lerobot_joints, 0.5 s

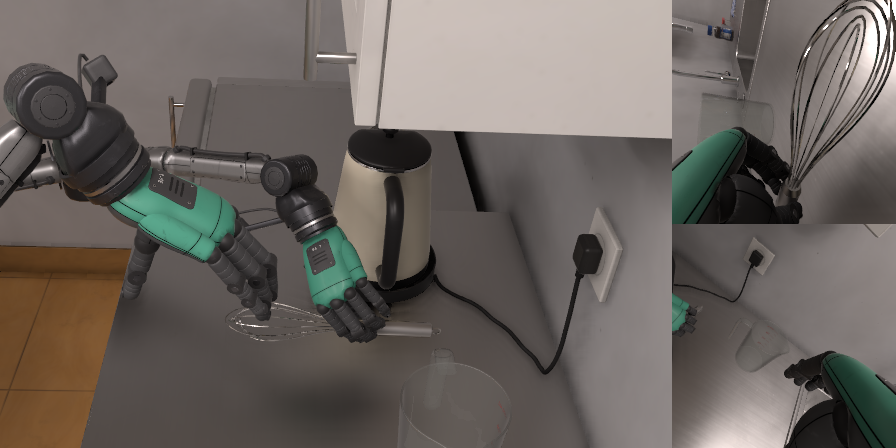R joints 152 31 -86 63 -88 100 -148, 585 -184 318, 0 0 -100, 100 0 0, 96, tips 15 -12 123, 21 106 124, 4 106 125, -13 107 122, -28 104 102. L joints 114 21 -78 51 106 -58 -77, 769 54 53, 59 -1 -81, 2 100 0, 13, tips 15 -32 124, 21 -60 125, 4 -61 126, -12 -55 122, -28 -56 109. Torso joints 117. Camera 659 -763 821, 6 80 -59, 100 -4 6
{"right_j1.pos": 152.2, "right_j2.pos": 31.0, "right_j3.pos": -86.1, "right_j4.pos": 62.9, "right_j5.pos": -87.7, "right_j6.pos": 99.9, "right_j7.pos": -147.7, "right_grip.pos": 100, "right_thumb_x.pos": 14.9, "right_thumb_y.pos": -12.0, "right_thumb_z.pos": 123.1, "right_index_x.pos": 21.1, "right_index_y.pos": 105.6, "right_index_z.pos": 124.2, "right_middle_x.pos": 3.9, "right_middle_y.pos": 106.3, "right_middle_z.pos": 125.3, "right_ring_x.pos": -12.6, "right_ring_y.pos": 106.7, "right_ring_z.pos": 121.6, "right_little_x.pos": -28.1, "right_little_y.pos": 104.3, "right_little_z.pos": 102.2, "left_j1.pos": 113.7, "left_j2.pos": 20.7, "left_j3.pos": -78.5, "left_j4.pos": 51.1, "left_j5.pos": 106.0, "left_j6.pos": -58.2, "left_j7.pos": -76.7, "left_grip.pos": 14, "left_thumb_x.pos": 15.3, "left_thumb_y.pos": -31.7, "left_thumb_z.pos": 124.4, "left_index_x.pos": 21.0, "left_index_y.pos": -59.6, "left_index_z.pos": 125.4, "left_middle_x.pos": 3.6, "left_middle_y.pos": -60.7, "left_middle_z.pos": 125.7, "left_ring_x.pos": -12.4, "left_ring_y.pos": -54.6, "left_ring_z.pos": 121.8, "left_little_x.pos": -28.0, "left_little_y.pos": -56.3, "left_little_z.pos": 109.3, "t1.pos": 117.0}

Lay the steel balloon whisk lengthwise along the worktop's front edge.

{"right_j1.pos": 152.2, "right_j2.pos": 31.0, "right_j3.pos": -86.1, "right_j4.pos": 62.9, "right_j5.pos": -87.7, "right_j6.pos": 99.9, "right_j7.pos": -147.7, "right_grip.pos": 100, "right_thumb_x.pos": 14.9, "right_thumb_y.pos": -12.0, "right_thumb_z.pos": 123.1, "right_index_x.pos": 21.1, "right_index_y.pos": 105.6, "right_index_z.pos": 124.3, "right_middle_x.pos": 3.9, "right_middle_y.pos": 106.3, "right_middle_z.pos": 125.3, "right_ring_x.pos": -12.6, "right_ring_y.pos": 106.7, "right_ring_z.pos": 121.6, "right_little_x.pos": -28.1, "right_little_y.pos": 104.3, "right_little_z.pos": 102.2, "left_j1.pos": 111.2, "left_j2.pos": 27.2, "left_j3.pos": -74.1, "left_j4.pos": 61.2, "left_j5.pos": 116.4, "left_j6.pos": -68.2, "left_j7.pos": -92.3, "left_grip.pos": 0, "left_thumb_x.pos": 14.9, "left_thumb_y.pos": -43.6, "left_thumb_z.pos": 121.2, "left_index_x.pos": 20.4, "left_index_y.pos": -53.1, "left_index_z.pos": 123.4, "left_middle_x.pos": 4.1, "left_middle_y.pos": -56.2, "left_middle_z.pos": 124.1, "left_ring_x.pos": -12.4, "left_ring_y.pos": -54.0, "left_ring_z.pos": 121.7, "left_little_x.pos": -27.9, "left_little_y.pos": -55.7, "left_little_z.pos": 109.3, "t1.pos": 117.0}
